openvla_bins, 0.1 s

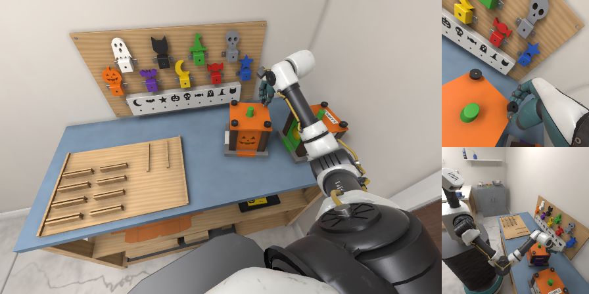R 182 -194 738, -5 63 78, -19 -77 61, 19, tips 15 29 124, 24 63 125, 6 63 125, -10 43 56, -22 42 51. Base. Head -29 49. Camera 642, 1 -63 -77

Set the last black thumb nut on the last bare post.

128 130 129 128 128 128 12 128 128 128 128 128 128 128 128 128 128 128 128 128 128 128 128 128 128 128 128
